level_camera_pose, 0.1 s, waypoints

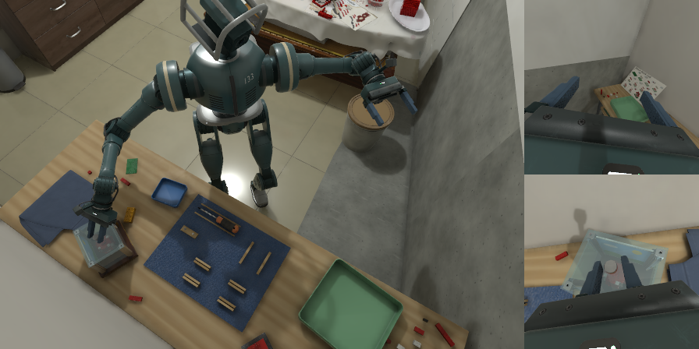R -593 1159 379, -30 71 -64, -91 0 42, 34. L 414 785 639, 38 13 -91, -92 -1 -39, 110. Base. Camera 1308, 1 88 48, 100 -1 0
R352790345470571436409500542034 L603696410538513409408499461110 B500500500

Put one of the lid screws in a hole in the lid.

R352787345471571436409501542034
